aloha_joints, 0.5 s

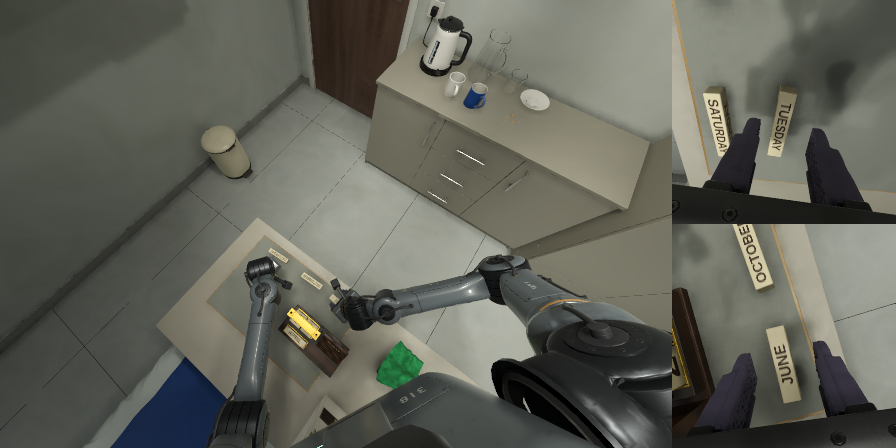R joints 16 34 -86 103 -1 -61 -114, 258 -58 95, 31 13 -94, 37 -93 0, 52. L joints 4 0 -24 74 19 -69 31, 457 143 77, 18 8 -98, -43 90 0, 43. Torso joints 661. Base. Camera 211 -23 989, 33 -15 -93, -41 -91 0
[0.076, 0.004, -0.411, 1.284, 0.328, -1.202, 0.539, 0.45, 0.279, 0.592, -1.498, 1.793, -0.010, -1.072, -1.986, 0.56, 0.661, 0.000, 0.000, 0.000]

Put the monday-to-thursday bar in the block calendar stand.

[0.099, -0.029, -0.388, 1.133, 0.289, -1.080, 0.549, 0.45, 0.279, 0.591, -1.498, 1.793, -0.011, -1.072, -1.986, 0.56, 0.661, 0.000, 0.000, 0.000]
